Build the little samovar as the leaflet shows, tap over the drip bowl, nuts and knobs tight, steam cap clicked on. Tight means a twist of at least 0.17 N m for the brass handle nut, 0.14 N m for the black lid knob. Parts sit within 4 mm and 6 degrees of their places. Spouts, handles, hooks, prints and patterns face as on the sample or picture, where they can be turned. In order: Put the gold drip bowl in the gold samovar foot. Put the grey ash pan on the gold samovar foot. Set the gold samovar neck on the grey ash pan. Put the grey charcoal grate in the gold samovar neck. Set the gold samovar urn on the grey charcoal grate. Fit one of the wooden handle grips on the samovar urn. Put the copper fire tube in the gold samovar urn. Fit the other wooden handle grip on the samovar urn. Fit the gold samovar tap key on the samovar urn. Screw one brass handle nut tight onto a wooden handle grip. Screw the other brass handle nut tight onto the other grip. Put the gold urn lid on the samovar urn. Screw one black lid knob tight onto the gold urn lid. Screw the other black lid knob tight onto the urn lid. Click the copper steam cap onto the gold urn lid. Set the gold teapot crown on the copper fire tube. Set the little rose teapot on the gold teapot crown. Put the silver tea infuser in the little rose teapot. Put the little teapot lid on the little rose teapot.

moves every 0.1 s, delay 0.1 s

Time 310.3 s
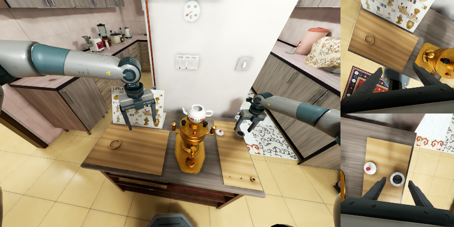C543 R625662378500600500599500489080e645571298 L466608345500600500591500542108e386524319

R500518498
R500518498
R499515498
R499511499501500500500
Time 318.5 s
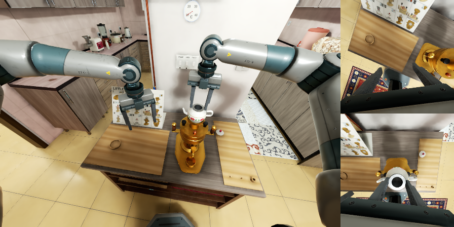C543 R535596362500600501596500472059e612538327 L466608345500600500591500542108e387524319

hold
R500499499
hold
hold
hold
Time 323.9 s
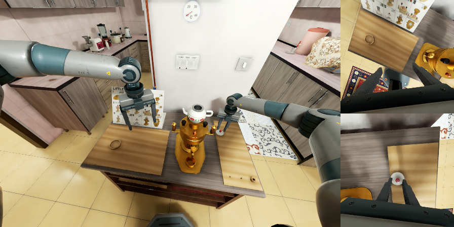C543 R594671387500600500593500464036e630576314 L466609345500600500591500542108e386524319

R499508499
hold
hold
R500499499500501500464
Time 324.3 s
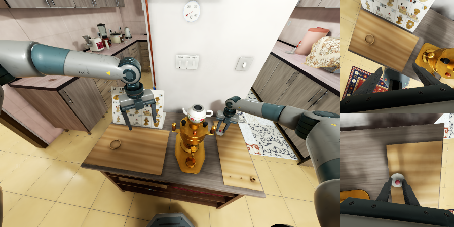C543 R594675387500600500593500464036e629578314 L466609345500600500591500542108e386524319

R500499499
hold
R499499499
hold
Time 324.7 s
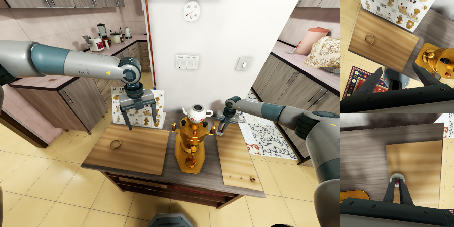C543 R594675387500600500593500463015e629578314 L466609345500600500591500542108e386524319

hold
R499486499
R499472499
R498452498
R496438497
R492428496
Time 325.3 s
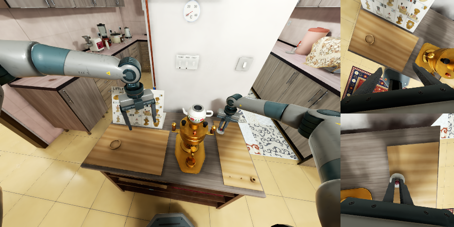C543 R594669387500600500593500463015e630575313 L466609345500600500591500542108e386524319

R489424494e506464500
R485423492
R482423491
R477425489
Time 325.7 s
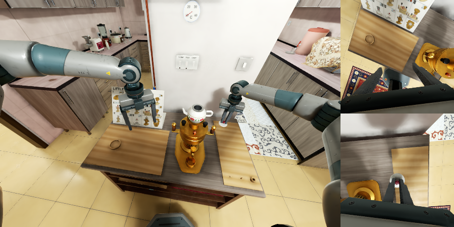C543 R591646386500600500593500463015e634564312 L466609345500600500591500542108e386524319

R474427488
R469429485
R465431484
R460434482500499500500e486469511
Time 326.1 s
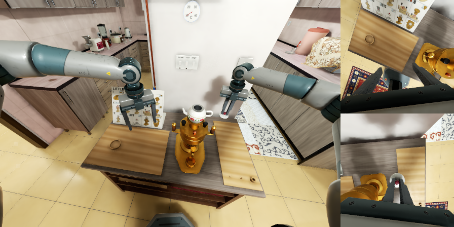C543 R583623382500600500593500463015e634555313 L466609345500600500591500542108e386524319

R457437480
R453440479
R449444477
R445449475
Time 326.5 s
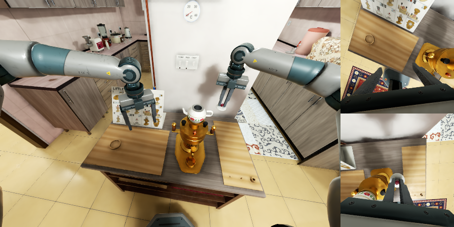C543 R570602377500600501593500464015e630545316 L466609345500600500591500542108e386524319

R442454474
R440461473e465474520
R439469473e463476520
R444482475
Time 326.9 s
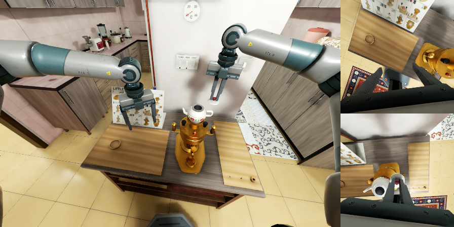C543 R553587369500600500593500464015e621536321 L466609345500600500591500542108e387524319

R452494478
R466506484
R479512490
R490512494
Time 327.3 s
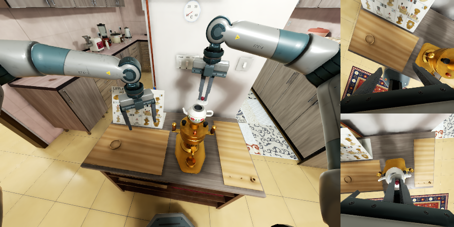C543 R537584362500600500593500464015e612532326 L466608345500600500591500542108e387524319

R496507497
hold
hold
hold
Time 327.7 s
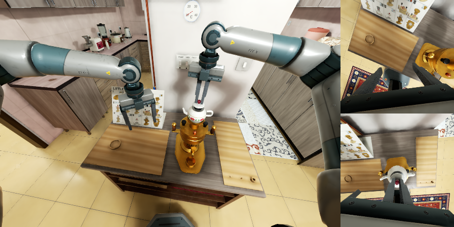C543 R534587361500600500593500464015e611533327 L466608345500600500591500542108e387524319

R500500499
R500502500
R501504500
R501505500
R501506500
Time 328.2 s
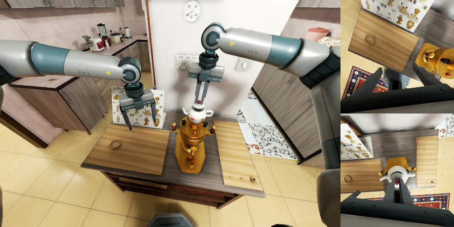C543 R534588362500600500593500464015e611534327 L466608345500600500591500542108e387524319

R500506499
R500506499
R499506498
R500506498
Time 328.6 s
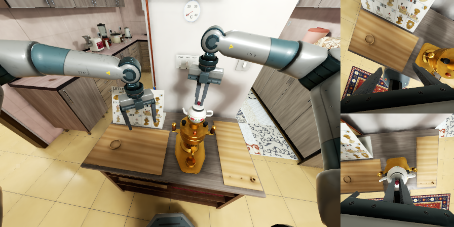C543 R534590362500600500593500464015e611535327 L466608345500600500591500542108e387524319

R500506498
R500505499
hold
hold
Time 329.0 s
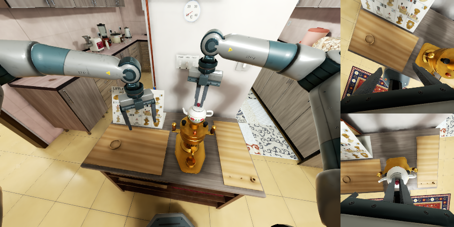C543 R534592362500600500593500464015e612536328 L466608345500600500591500542108e387524319

R500501499500500500517
hold
hold
hold
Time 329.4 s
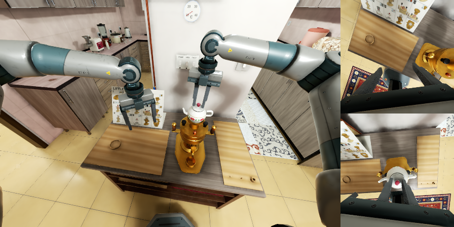C543 R534593362499600500593501464032e612537328 L466608345500600500591500542108e387524319

hold
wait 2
R500488498
R502477497
R510468493
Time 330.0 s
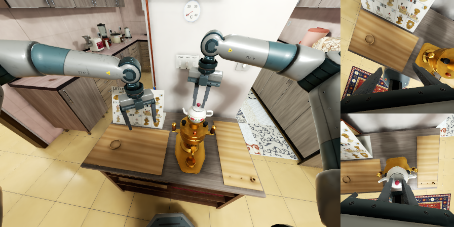C543 R534592362499600500593500464032e612536327 L466608345500600500591500542108e387524319

R520467486
R535472478500500499500e528488479
R548478470e540492470
R558486465e548498463
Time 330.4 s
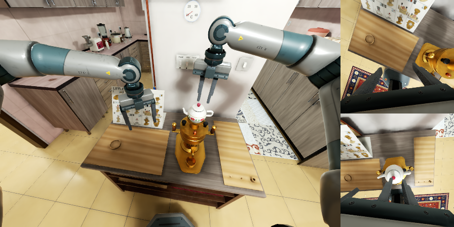C543 R540582359500600500593500464032e616532324 L466608345500600500591500542108e387524319

R562492462e552504458
R562499462
R559503463
R552508467
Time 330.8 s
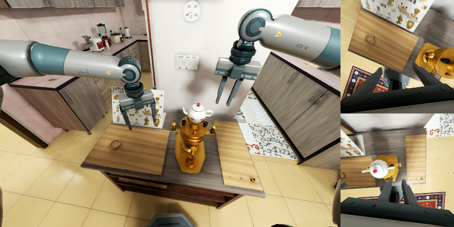C543 R558579348500600501593500464032e632532311 L466608345500600500591500542108e386524319

R544510472
R533512479
R523512485
R512509491
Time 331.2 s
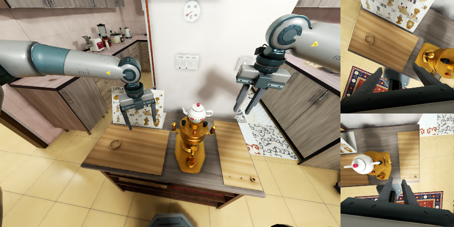C543 R574582339500600500593500464032e645537298 L466608345500600500591500542108e386524319

hold
hold
hold
hold
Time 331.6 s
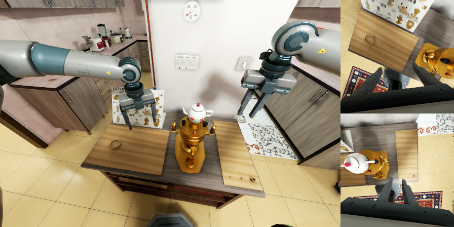C543 R577585337500600500593500464032e647539295 L466608345500600500591500542108e386524319

hold
hold
hold
hold
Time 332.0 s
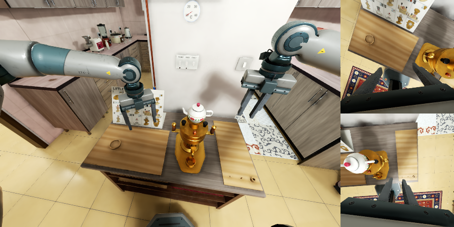C543 R577585337500600500593500464032e647539295 L466608345500600500591500542108e386524319

hold
hold
hold
hold
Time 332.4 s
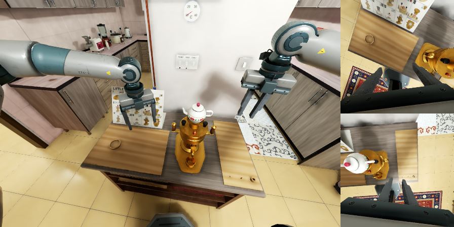C543 R577585337500600500593500464032e647539295 L466608345500600500591500542108e386524319

done
